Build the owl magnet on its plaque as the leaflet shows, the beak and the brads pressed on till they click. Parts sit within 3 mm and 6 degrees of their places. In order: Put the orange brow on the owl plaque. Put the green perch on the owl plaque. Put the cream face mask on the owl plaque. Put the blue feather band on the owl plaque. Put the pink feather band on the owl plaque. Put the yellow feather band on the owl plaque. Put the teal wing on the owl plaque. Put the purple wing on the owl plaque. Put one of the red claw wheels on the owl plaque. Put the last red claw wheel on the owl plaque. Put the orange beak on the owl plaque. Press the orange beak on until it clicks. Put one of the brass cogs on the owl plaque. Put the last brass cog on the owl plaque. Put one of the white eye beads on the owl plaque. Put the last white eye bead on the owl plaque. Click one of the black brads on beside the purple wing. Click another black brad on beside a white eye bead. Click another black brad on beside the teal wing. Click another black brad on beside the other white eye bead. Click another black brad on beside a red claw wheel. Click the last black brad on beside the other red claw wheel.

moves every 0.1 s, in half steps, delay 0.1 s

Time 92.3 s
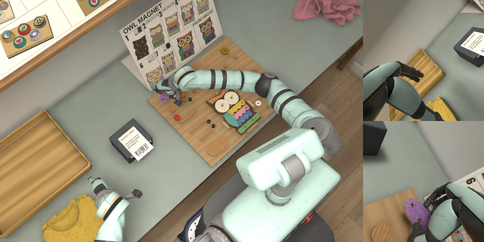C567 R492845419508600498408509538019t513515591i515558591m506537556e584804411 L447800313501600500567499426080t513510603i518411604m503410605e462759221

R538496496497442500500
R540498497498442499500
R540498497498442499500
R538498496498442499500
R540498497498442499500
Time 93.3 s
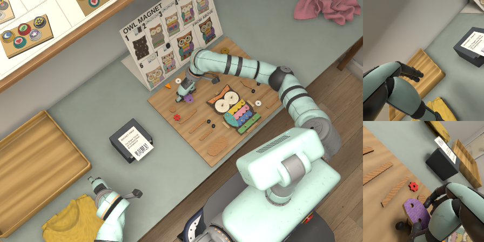C567 R512844417507600507426510434019t513515591i515558591m506537556e595802415 L447800313501600500567499426080t513510603i518411604m503410605e462759221

R538500496500442497500
R536498494498446499500
R524496498498466499500
hold
hold
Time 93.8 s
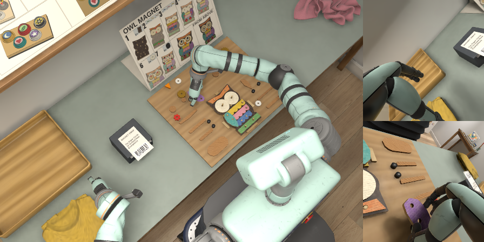C567 R521844416503600509464510407019t513515591i515558591m506537556e595800416 L447800313501600500567499426080t513510603i518411604m503410605e462759221

hold
hold
R518498496501476498500
R535498496503450500500
R540498497502444501500
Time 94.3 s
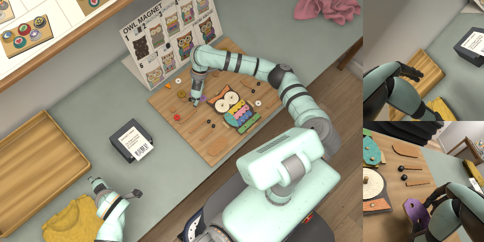C567 R524844416502599511483511402019t513515591i515558591m506537556e594799416 L447800313501600500567499426080t513510603i518411604m503410605e462759221

R538498496500442500500
R538496496498442499500
R538496496500442500500
R540498497501442498500
R541498495501442498500
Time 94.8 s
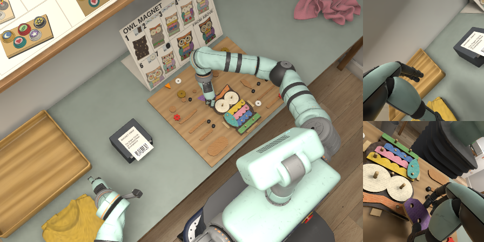C567 R533844415496599510532511406019t513515591i515558591m506537556e595797417 L447800313501600500567499426080t513510603i518411604m503410605e462759221

R538496496500442500500
R538496496500442500500e509472512
R540498497501444498500e509464514
R540498497500444497500e511464513
R540496497498442499500e512466511
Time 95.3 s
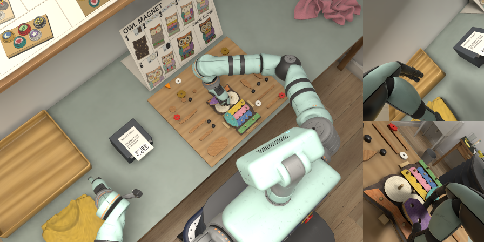C567 R543844414491599508577512437019t513515591i515558591m506537556e598791420 L447800313501600500567499426080t513510603i518411604m503410605e462759221

R540496497500442500500e516470509
R538498496500444500500e518478506
R537498497500444500500e521482505
R538498498500444500500e524484505
R540498497500444500500e528492503
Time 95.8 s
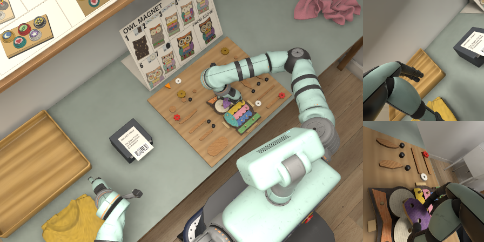C567 R554844413488599502599512488019t513515591i515558591m506537556e604784422 L447800313501600500567499426080t513510603i518411604m503410605e462759221

R537496497500444500500e530492502
R537498497500444500500e534496500
R538498496498444499500e541506495
R538498496498444499500
R537498497500444500500t498502499i500497499m500500499
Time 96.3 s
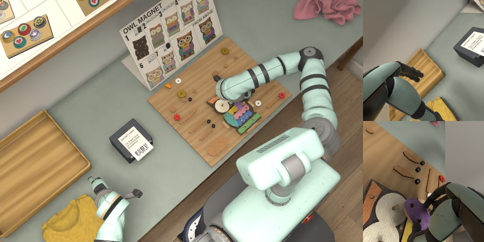C567 R565844412489599494588512547019t513515591i515558591m506537556e617783422 L447800313501600500567499426080t513510603i518411604m503410605e462759221

R534498498502446501500
R530502497500454500500
R527506497500462500500
R517510497500478500500
R508512499500490500500
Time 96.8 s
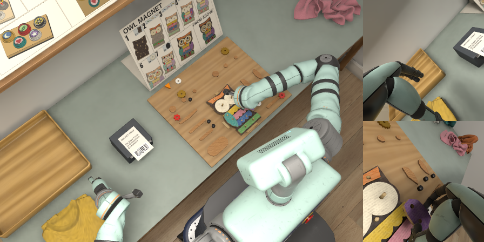C567 R572845412492599490564513576019t512515591i514558591m506537556e629787419 L447800313501600500567499426080t513510603i518411604m503410605e462759221

R503508500
hold
hold
hold
R503500500498502499500
R503504500496502499500t501502499
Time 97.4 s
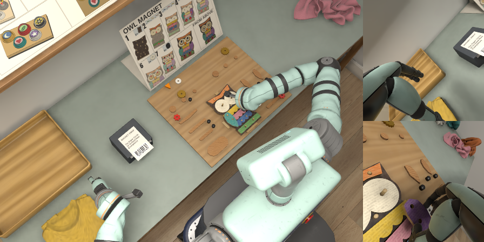C567 R572847412493599490562513578019t512515591i514558591m506537556e631790418 L447800313501600500567499426080t513510603i518411604m503410605e462759221

R502504501494502498500
R502502501
R503504500498500499500
R503506500
R501506498
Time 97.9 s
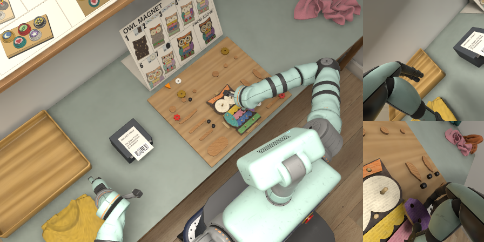C567 R573849412494599486563514576019t513515592i514558591m506537556e631791417 L447800313501600500567499426080t513510603i518411604m503410605e462759221

R501506498
hold
hold
hold
R501500498
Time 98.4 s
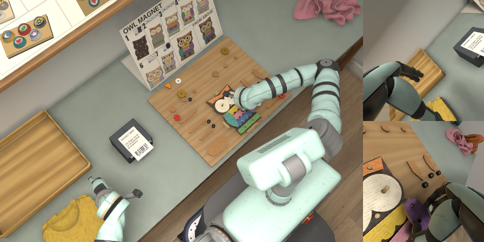C567 R573851412494599486563514577019t513515592i514558591m506537556e631792417 L447800313501600500567499426080t513510603i518411604m503410605e462759221

R501504498498498499500
R501504498
R501502498498498499500t500501499i501497499
Ri500499500
Rt500499500i500501500
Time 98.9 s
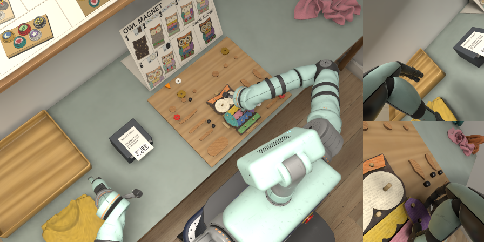C567 R573852412496599485562515577019t513515591i514558591m506537556e631793417 L447800313501600500567499426080t513510603i518411604m503410605e462759221

Rt500498500
Rt500497500i500502500
Rt500497500i500503500
Rt498496500i499506500m500500501
Rt500499500m500500504
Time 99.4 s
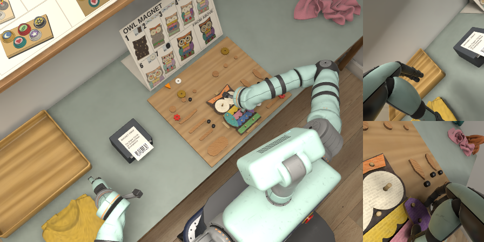C567 R573852412496599485562515577024t513512591i514561592m506537556e631793417 L447800313501600500567499426080t513510603i518411604m503410605e462759221

Rm500500505
Rt501502499m500500505
hold
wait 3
R503496500
R503488500
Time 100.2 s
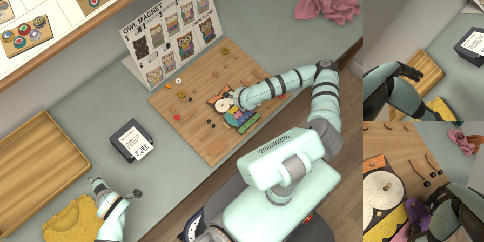C567 R573852412496599485562515577026t513513590i513566591m506537562e631793417 L447800313501600500567499426080t513510603i518411604m503410605e462759221

R503478500t500502500i500498500
R509468502500510500500
R519464504503524500500
R536474509504544498500i500498500
R549486514505562496500t501502500i501497499m500500498e520464503
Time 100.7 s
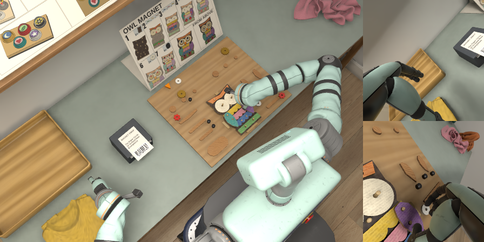C567 R576845413494599487572514569023t513514590i513564592m506537562e632783419 L447800313501600500567499426080t513510603i518411604m503410605e462759221

R557494517505572496500t500499500i500499500m499500501
R561498518505576494500t501500500i500501500
R561496518503578492500
R560496519503578492500
R559498518503576492500
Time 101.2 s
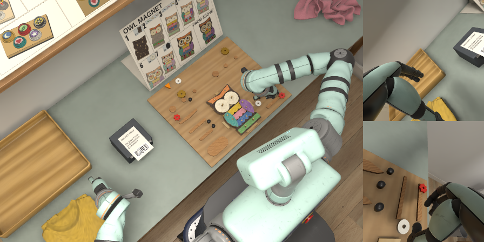C567 R590844417492600496599508512022t514515590i514563591m505537563e638776417 L447800313501600500567499426080t513510603i518411604m503410605e462759221

R557498517502574491500
R553498516500568493500
R547502514499560494500
R537512510499546494500
R527520507501532496500
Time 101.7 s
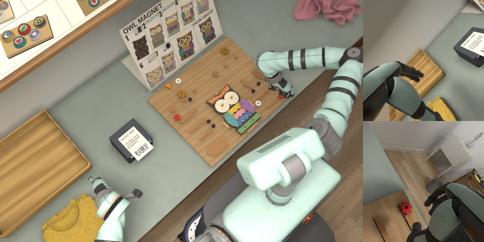C567 R605845422498600500585502447022t514515590i514563591m505537563e646769414 L447800313501600500567499426080t513510603i518411604m503410605e462759221

R515520503501518498500
R506516499500506500500
hold
R501500498500500500500
hold
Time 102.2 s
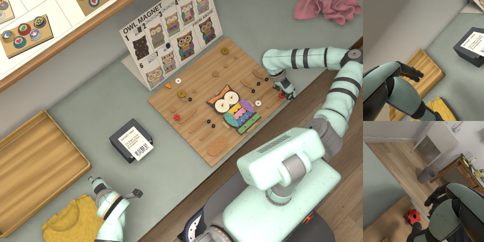C567 R609850424500600500575500434022t514515590i514563591m505537563e647770413 L447800313501600500567499426080t513510603i518411604m503410605e462759221

hold
R500500500
R502506501
R503514500
R501520498
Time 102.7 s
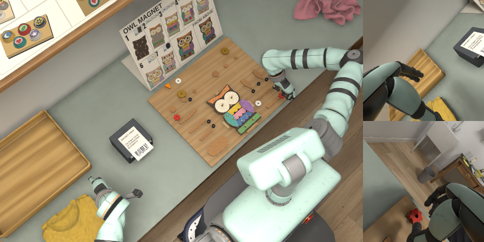C567 R609851424500600500575500434022t514515590i514563591m505537563e647771413 L447800313501600500567499426080t513510603i518411604m503410605e462759221

R501518498
R501510498
R501504498
hold
hold
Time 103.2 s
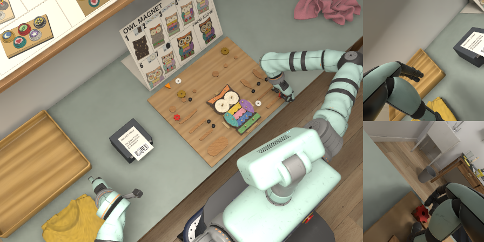C567 R609855424500600500575500434022t514515590i514563591m505537563e646774414 L447800313501600500567499426080t513510603i518411604m503410605e462759221

Rt500502500i500497500
Rt500504500i500495500
Rt500504500
Rt500504500i501495500
Ri500495500
Rt500502500i500495500
Rt500499500i500499500
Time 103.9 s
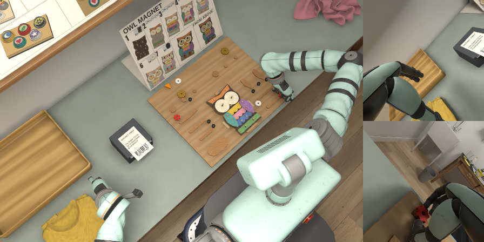C567 R609855424500600500575500434014t514520591i514557592m505537563e646774414 L447800313501600500567499426080t513510603i518411604m503410605e462759221

Rt500501499i500498499m501500498
R501496498m501500497
R501490498t500504499i500496499
R501484498m500500497
R500480497
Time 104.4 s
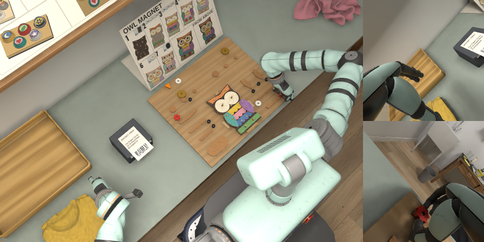C567 R609855424500600500575500434013t514520590i514556592m506537560e646774414 L447800313501600499567499426080t513510603i518411604m503410605e462759221

R496474495500498500500m500500497
R487466488500494500500i501496498
R473460475500492500500
R453466456500488500500
R437478441500482500500
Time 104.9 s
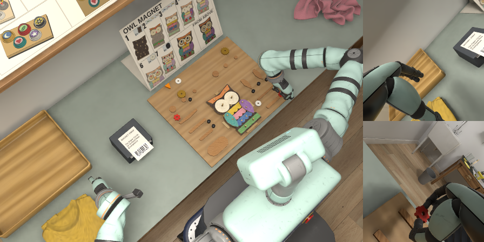C567 R605847421500600501577500437012t514521591i515556592m506537557e646770414 L447800313501600499567499426080t513510603i518411604m503410605e462759221

R427488434499480502500
R424496434499480502500
R431498439498482499500
R440500443498484499500
R451506455499486502500
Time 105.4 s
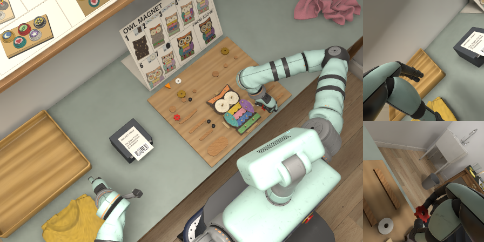C567 R584844403501600501588500453012t514521591i515556592m506537556e627778421 L447800313501600499567499426080t513510603i518411604m503410605e462759221

R465512467499490502500
R483514480499494502500
R496514492
R501508498
hold
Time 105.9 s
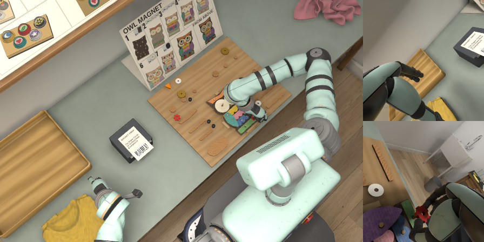C567 R577848396500600500591500459012t514521591i515556592m506537556e621783422 L447800313501600500567499426080t513510603i518411604m503410605e462759221

hold
R501500498500498500500
R501504498501496498500
R502504501501496498500
R502502501
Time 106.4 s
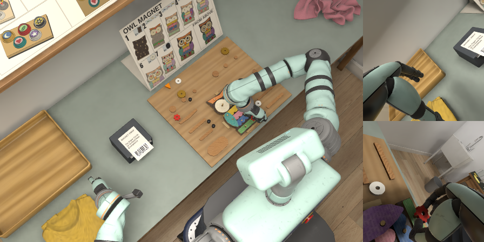C567 R577849396500600500592500461012t514521591i515556592m506537556e620783422 L447800313501600500567499426080t513510603i518411604m503410605e462759221

R501504498498498499500
R502508497
hold
hold
R500496500502500501500
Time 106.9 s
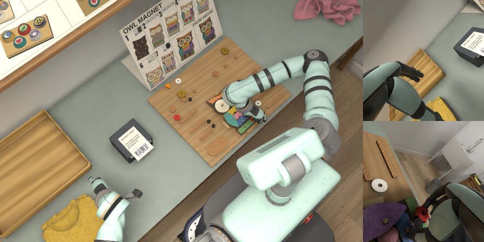C567 R577851396501600500593498462012t514521591i515556592m506537556e619785421 L447800313501600500567499426080t513510603i518411604m503410605e462759221

hold
R503498500
R503502500
R501504498i500497499m500500499
Rt500501500i500499500m500500499
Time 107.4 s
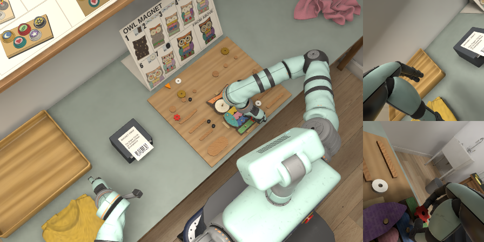C567 R577851396501600500593499462012t514521591i515556592m506537556e620785421 L447800313501600500567499426080t513510603i518411604m503410605e462759221

Rt500499500i500501500m500500501
Rt500498500i500501500m500500501
Rt500497500i500502500
Rt500497500i500502500
Rt499496500i499505500m500500501
